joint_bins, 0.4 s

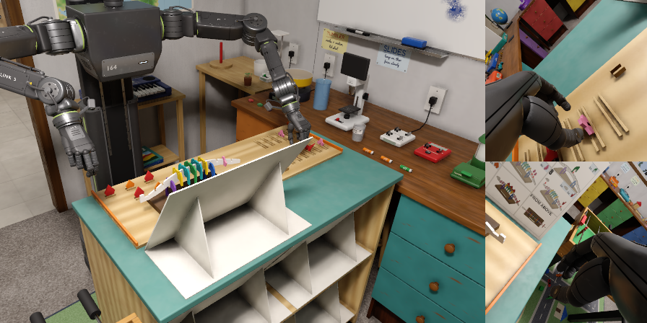R joints 108 71 -119 113 60 -51 54, 518 -313 177, 0 0 -100, 100 1 0, 19, tips 13 24 105, 20 55 105, 5 55 105, -9 34 55, -19 34 49. L joints 91 58 -122 82 66 -28 45, 592 385 62, 0 1 -100, -100 0 0, 17, tips 13 -18 104, 13 -60 106, 5 -36 62, -9 -34 56, -18 -32 50. Torso joints 736. Base. Camera 1406 -574 721, -65 57 -51, 64 77 4

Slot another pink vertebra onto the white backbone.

128 128 128 128 128 128 128 61 128 128 128 128 128 128 128 128 128 128 128 128 128 128 128 120 125 130 123 122 133 133 20 128 124 128 128 134 128 128 128 128 128 128 128 128 128 128 128 128 128 128
